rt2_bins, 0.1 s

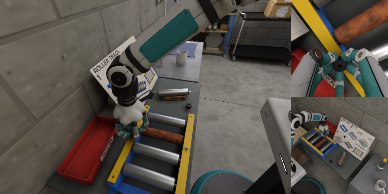R 608 122 83, 0 0 -100, -10 99 0, 24, tips 0 -19 146, 19 -7 146, 12 17 147, -12 16 146, -19 -6 146. Base. Camera 425 426 527, 29 -72 -63, -94 -34 -5

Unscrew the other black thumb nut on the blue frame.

0 128 128 128 128 128 168 240 128 128 128 128 128 128 128 128 128 128 128 128 128 128 128 128 128 128
